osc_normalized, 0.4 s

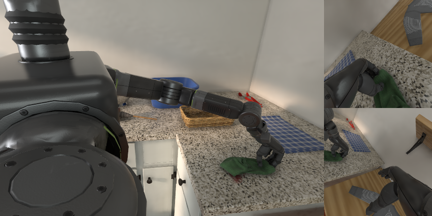R 518 -279 192, 17 5 -98, 94 28 18, 96, tips 15 -12 123, 21 106 124, 4 106 125, -13 107 122, -28 104 102. L 607 1 16, -5 3 -100, -86 50 6, 16, tips 15 -31 124, 21 -62 126, 4 -61 125, -12 -62 121, -28 -62 109. Base. Camera 51 -302 471, 35 84 -41, 92 -38 1

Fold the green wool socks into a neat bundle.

[0.000, 0.000, 0.000, 0.000, 0.000, 0.000, -1.00, 0.000, 0.000, 0.000, 0.000, 0.000, 0.000, 0.000, 0.000, 0.000, 0.000, 0.000, 0.000, 0.000, 0.000, 0.000, -0.001, 0.006, 0.000, 0.000, 0.000, 0.000, 0.87, 0.000, -0.025, -0.001, 0.000, 0.018, 0.002, 0.000, 0.028, 0.000, 0.000, 0.029, 0.000, 0.000, 0.031, 0.000, 0.000, 0.000, 0.000]
